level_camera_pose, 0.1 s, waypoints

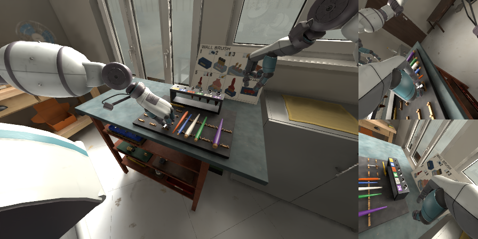R 294 202 461, -1 100 0, -34 0 94, 13, tips 22 34 153, 23 81 155, 8 55 93. L -55 349 386, 20 94 28, -91 8 40, 0, tips 20 -42 153, 25 -68 155, 9 -54 84. Camera 388, 0 64 77, 100 0 0
R574550365499600500466500594013t500500500i500500500m500500500 L486587347520594528409508540000t500500500i500500500m500500500

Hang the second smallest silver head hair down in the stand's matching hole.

R573550365499600500466500594013 L487578349521596518406515531000t502495499i501506499m500500497
